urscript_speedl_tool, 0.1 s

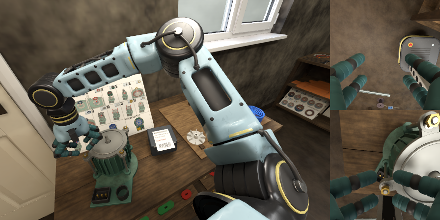R -265 389 293, -2 100 1, 81 1 59, 18, tips 19 -17 109, 19 17 109, -19 17 109, -19 -17 109. L -450 333 -227, 0 100 0, 65 0 76, 56, tips 19 36 131, 19 -36 131, -19 -37 131, -19 36 131. Base. Head -49 37. Camera 574, 0 61 79, 100 0 0

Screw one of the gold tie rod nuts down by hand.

speedl(in_tool([0.000, 0.003, -0.061, 0.00, 0.00, 0.00]), a=5) # right
rq_move(214) # right
set_thumb([0.000, 0.000, 0.000]) # right
set_index([0.000, 0.000, 0.000]) # right
set_middle([0.000, 0.000, 0.000]) # right
set_ring([0.000, 0.000, 0.000]) # right
speedl(in_tool([0.000, 0.000, 0.000, 0.00, 0.00, 0.00]), a=5) # left
rq_move(127) # left
set_thumb([0.000, 0.000, 0.000]) # left
set_index([0.000, 0.000, 0.000]) # left
set_middle([0.000, 0.000, 0.000]) # left
set_ring([0.000, 0.000, 0.000]) # left
set_base([0.000, 0.000, 0.00])
set_head([0.00, 0.00])
